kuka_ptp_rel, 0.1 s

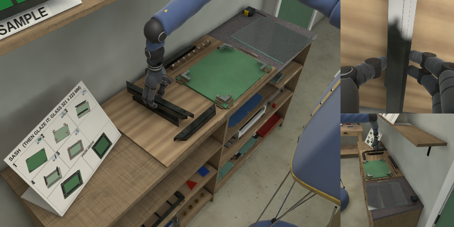R joints 98 18 -120 92 -62 6 76, 794 -39 90, 1 1 -100, 4 100 1, 32, tips 0 -26 176, 15 29 177, -15 28 178. Torso joints 828. Base. Camera 163 823 1124, 37 -58 -73, -84 -54 0

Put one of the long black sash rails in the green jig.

PTP_REL {A1 0.69, A2 2.09, A3 -0.93, A4 2.09, A5 0.65, A6 -0.43, A7 -5.34}
GRIP(17.8)
